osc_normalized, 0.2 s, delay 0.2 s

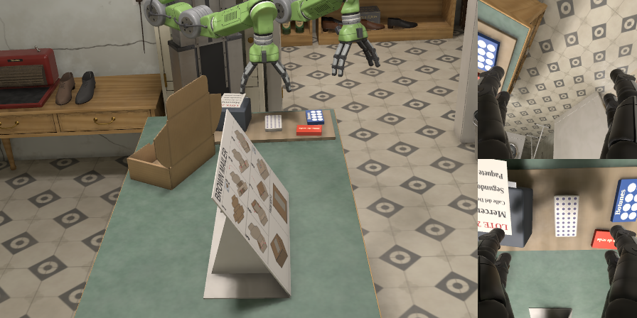R 477 -46 151, 0 0 -100, 47 88 -1, 126, tips 18 -74 147, 18 74 147, -18 74 147, -18 -74 146. L 503 285 149, 21 0 -98, 0 100 0, 126, tips 18 74 147, 18 -74 147, -18 -74 147, -18 74 147. Base. Camera 2160 -920 949, -80 36 -49, 44 89 -6

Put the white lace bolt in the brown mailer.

[0.003, 0.000, -0.001, 0.000, 0.000, 0.000, -1.00, 0.000, 0.000, 0.000, 0.000, 0.000, 0.000, 0.000, 0.000, 0.000, 0.000, 0.000, 0.000, 0.003, 0.001, -0.002, 0.000, 0.000, 0.000, -1.00, 0.000, 0.000, 0.000, 0.000, 0.000, 0.000, 0.000, 0.000, 0.000, 0.000, 0.000, 0.000, 0.035, 0.059, -0.007]
